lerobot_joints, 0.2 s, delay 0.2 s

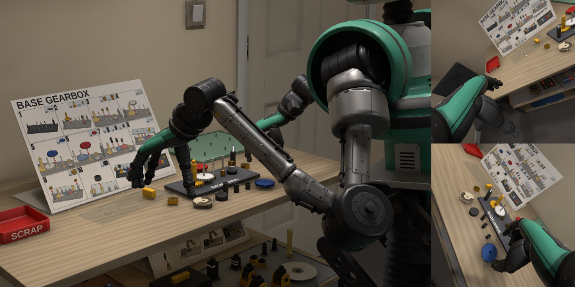R joints 84 49 -99 131 35 -67 72, 410 -50 83, 1 0 -100, 93 38 1, 41, tips 15 8 125, 15 86 125, 6 43 75, -10 40 66, -21 39 59. L joints -21 33 58 134 63 -91 -8, 314 456 174, 0 0 -100, -100 0 0, 96, tips 15 12 123, 21 -106 124, 4 -106 125, -13 -107 122, -28 -104 102. Torso joints 233. Base. Camera -413 1284 580, 57 -77 -28, -80 -59 0
{"right_j1.pos": 84.1, "right_j2.pos": 48.7, "right_j3.pos": -98.9, "right_j4.pos": 130.7, "right_j5.pos": 34.5, "right_j6.pos": -66.7, "right_j7.pos": 72.0, "right_grip.pos": 43, "right_thumb_x.pos": 15.2, "right_thumb_y.pos": 8.2, "right_thumb_z.pos": 124.7, "right_index_x.pos": 15.2, "right_index_y.pos": 85.9, "right_index_z.pos": 125.1, "right_middle_x.pos": 6.3, "right_middle_y.pos": 43.3, "right_middle_z.pos": 74.6, "right_ring_x.pos": -9.9, "right_ring_y.pos": 40.1, "right_ring_z.pos": 65.8, "right_little_x.pos": -21.5, "right_little_y.pos": 39.5, "right_little_z.pos": 59.3, "left_j1.pos": -21.4, "left_j2.pos": 32.9, "left_j3.pos": 58.2, "left_j4.pos": 134.1, "left_j5.pos": 63.4, "left_j6.pos": -91.2, "left_j7.pos": -7.7, "left_grip.pos": 100, "left_thumb_x.pos": 15.0, "left_thumb_y.pos": 12.0, "left_thumb_z.pos": 123.1, "left_index_x.pos": 21.1, "left_index_y.pos": -105.7, "left_index_z.pos": 124.2, "left_middle_x.pos": 4.0, "left_middle_y.pos": -106.2, "left_middle_z.pos": 125.3, "left_ring_x.pos": -12.6, "left_ring_y.pos": -106.9, "left_ring_z.pos": 121.5, "left_little_x.pos": -28.2, "left_little_y.pos": -104.4, "left_little_z.pos": 102.2, "t1.pos": 232.7, "forward.pos": 0.0, "left.pos": 0.0, "turn_left.pos": 0.0}

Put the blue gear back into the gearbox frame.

{"right_j1.pos": 79.0, "right_j2.pos": 48.0, "right_j3.pos": -101.5, "right_j4.pos": 127.4, "right_j5.pos": 27.4, "right_j6.pos": -63.4, "right_j7.pos": 73.5, "right_grip.pos": 43, "right_thumb_x.pos": 15.2, "right_thumb_y.pos": 8.6, "right_thumb_z.pos": 124.7, "right_index_x.pos": 15.2, "right_index_y.pos": 86.0, "right_index_z.pos": 125.1, "right_middle_x.pos": 6.3, "right_middle_y.pos": 43.4, "right_middle_z.pos": 75.0, "right_ring_x.pos": -9.9, "right_ring_y.pos": 40.2, "right_ring_z.pos": 65.8, "right_little_x.pos": -20.9, "right_little_y.pos": 39.5, "right_little_z.pos": 58.8, "left_j1.pos": -21.5, "left_j2.pos": 32.9, "left_j3.pos": 58.3, "left_j4.pos": 134.2, "left_j5.pos": 63.4, "left_j6.pos": -91.3, "left_j7.pos": -7.7, "left_grip.pos": 100, "left_thumb_x.pos": 15.0, "left_thumb_y.pos": 12.0, "left_thumb_z.pos": 123.1, "left_index_x.pos": 21.1, "left_index_y.pos": -105.7, "left_index_z.pos": 124.2, "left_middle_x.pos": 4.0, "left_middle_y.pos": -106.2, "left_middle_z.pos": 125.3, "left_ring_x.pos": -12.6, "left_ring_y.pos": -106.9, "left_ring_z.pos": 121.5, "left_little_x.pos": -28.2, "left_little_y.pos": -104.4, "left_little_z.pos": 102.2, "t1.pos": 232.4, "forward.pos": 0.2, "left.pos": -0.1, "turn_left.pos": 0.0}
